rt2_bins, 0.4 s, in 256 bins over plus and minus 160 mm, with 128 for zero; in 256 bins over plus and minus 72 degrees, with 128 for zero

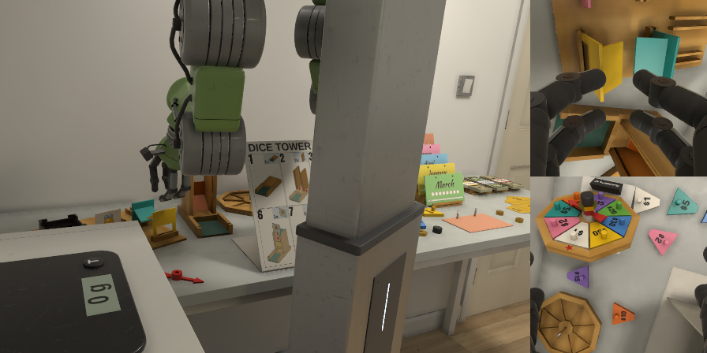R 173 -530 314, 9 -33 -94, -97 18 -16, 126, tips 18 -74 147, 18 74 147, -18 74 147, -18 -74 147. L 391 26 132, 39 -7 -92, 91 -11 40, 20, tips 19 18 147, 18 -18 147, -18 -18 147, -18 18 146. Base. Camera -418 687 460, 59 -77 -26, -78 -62 6

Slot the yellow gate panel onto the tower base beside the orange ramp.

0 128 128 128 128 128 128 0 128 128 128 128 128 128 128 128 128 128 128 128 127 130 117 129 126 129 215 128 128 128 128 128 128 128 128 128 128 128 128 128 128 128
